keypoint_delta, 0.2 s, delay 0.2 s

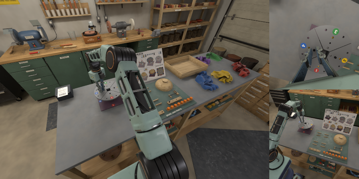R -261 583 626, 0 100 0, 48 0 88, 18. Base. Camera 716, 0 68 73, 100 0 0

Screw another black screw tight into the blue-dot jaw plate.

R499500500536500499467500501 B500500500
